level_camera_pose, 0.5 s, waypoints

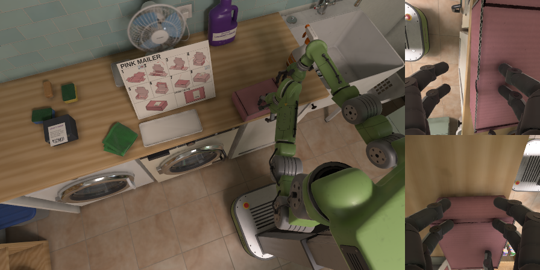R 440 1039 676, -21 97 -9, 39 0 -92, 60, tips 18 -38 146, 18 38 147, -18 38 147, -18 -38 147. L 337 1047 543, -7 98 16, -39 -18 90, 70, tips 19 44 147, 18 -42 146, -18 -42 147, -18 49 146. Base. Camera 2021, 2 93 36, 100 -2 0
R610760419479597491539500408060t500500500i500500500m500500500r500500500 L584762386493598516461482590070t500500500i500500500m500500500r500500500 B500500500

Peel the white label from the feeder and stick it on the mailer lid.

R615748418480598491538500408060i500499500 L581749382493598516461482590070t500499500i500498500m500499500r500494500
